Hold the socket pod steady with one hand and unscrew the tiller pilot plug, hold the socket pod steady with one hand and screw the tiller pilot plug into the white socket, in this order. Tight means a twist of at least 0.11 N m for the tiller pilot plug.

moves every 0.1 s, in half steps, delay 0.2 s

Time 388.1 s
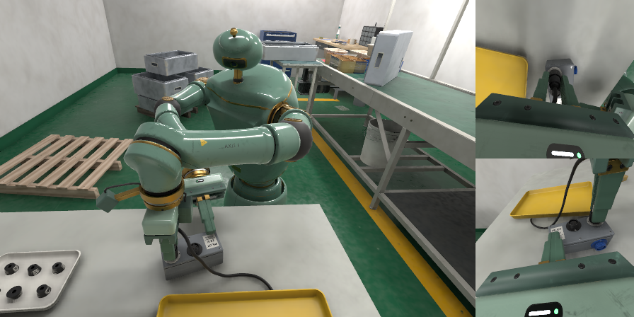C531 R485604340530539413406500467000e438578453 L468603326500600500512500599023e527561366

L500502500498602500500
L500504500498604500500
L500504500498604500500
L502502498498602500500
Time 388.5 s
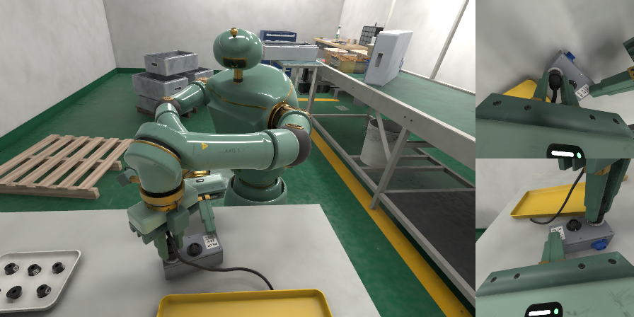C531 R485604340530539413406500467000e438578453 L468603326500600501579499561023e526564365

L500502498498598500500
L500502498498574500500
L500502500498550500500
L500502500500540500500
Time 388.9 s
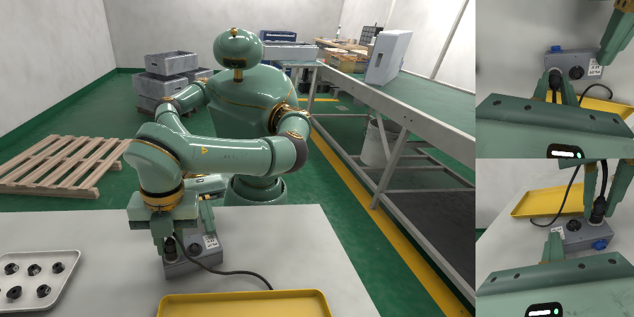C531 R485604340530539413406500467000e438578453 L468603326500600500600500492023e525568365

L500502500500538502500
L500502500500538500500
L502502498500538500500
L502502498500538500500
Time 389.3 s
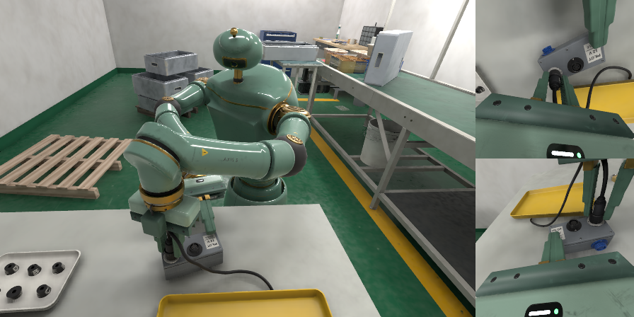C531 R485604340530539413406500467000e438578453 L468603326500600500593500463023e525569365

L502502498500536500500
L502502498500522500500
hold
hold
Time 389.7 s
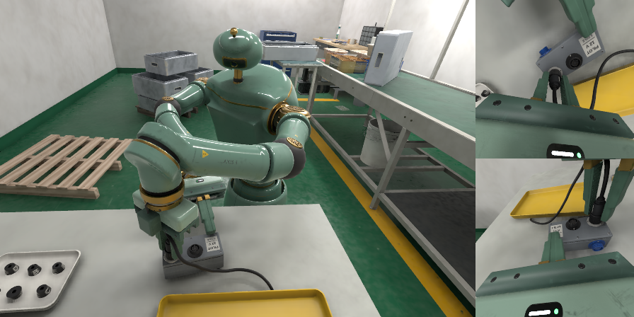C531 R484604340530539413406500467000e438578453 L468603326500600500580500441023e524571365

L502502498500516500500
L502502498500528500500
L502502500500520500500
hold
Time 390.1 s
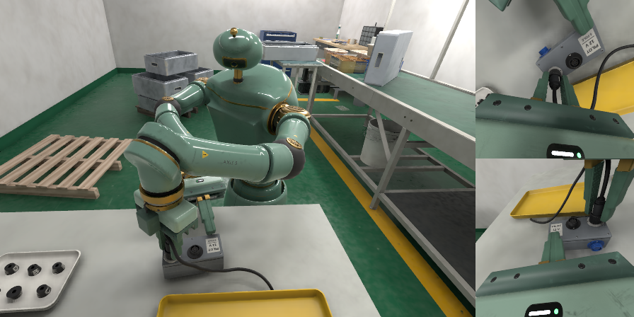C531 R484604340530539413406500467000e438578453 L468603326500600500575500434023e524571365

hold
L502502498500512500500
L502502498500520500500
L502502498500524498500
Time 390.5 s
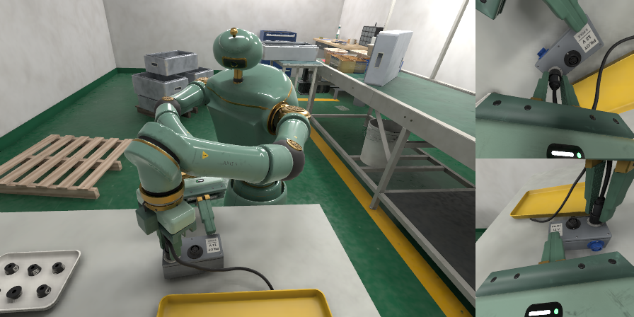C531 R484604340530539413406500467000e438578453 L468603326499600500571501430023e524572365

L504502499500522498500
L504502499500514500500
hold
hold
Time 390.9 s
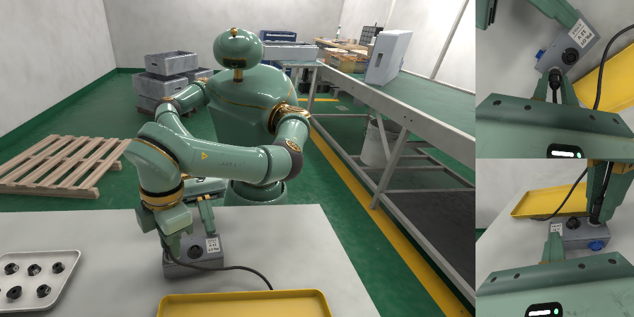C531 R484604340530539413406500467000e438578453 L468603327500600500559500419023e524572365

L502502498500502498511
hold
L502502498502500500500
L500500500
